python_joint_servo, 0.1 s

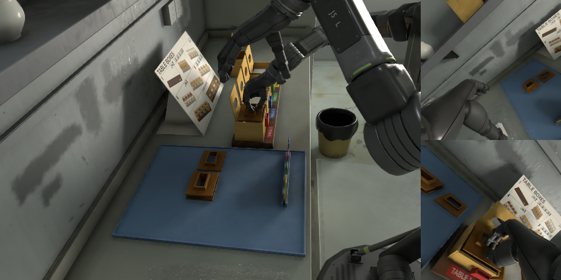R joints 68 47 -79 110 36 -74 66, 509 -183 119, 6 -5 -100, 100 1 6, 0, tips 15 39 124, 24 54 125, 7 54 125, -10 42 56, -22 42 51. L joints 109 58 -62 104 84 -104 43, 433 291 473, 0 0 -100, -100 0 0, 96, tips 15 12 123, 21 -106 124, 4 -106 125, -13 -107 122, -28 -104 102. Torso joints 355. Base. Camera 332 990 793, 24 -80 -56, -97 -23 -9
right.servo_j([1.179, 0.813, -1.374, 1.926, 0.624, -1.298, 1.147])
right.gripper.move(0.000)
right.move_thumb(0.015, 0.039, 0.124)
right.move_index(0.024, 0.054, 0.125)
right.move_middle(0.007, 0.054, 0.125)
right.move_ring(-0.010, 0.042, 0.056)
right.move_little(-0.022, 0.042, 0.051)
left.servo_j([1.909, 1.012, -1.088, 1.816, 1.458, -1.817, 0.750])
left.gripper.move(0.096)
left.move_thumb(0.015, 0.012, 0.123)
left.move_index(0.021, -0.106, 0.124)
left.move_middle(0.004, -0.106, 0.125)
left.move_ring(-0.013, -0.107, 0.122)
left.move_little(-0.028, -0.104, 0.102)
torso.move(0.355)
base.move(0.000, 0.000, 0.000)

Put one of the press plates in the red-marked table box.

right.servo_j([1.171, 0.805, -1.375, 1.925, 0.612, -1.294, 1.158])
right.move_thumb(0.015, 0.050, 0.120)
right.move_index(0.023, 0.049, 0.123)
right.move_middle(0.006, 0.048, 0.122)
right.move_ring(-0.011, 0.042, 0.056)
base.move(0.000, 0.000, -0.001)
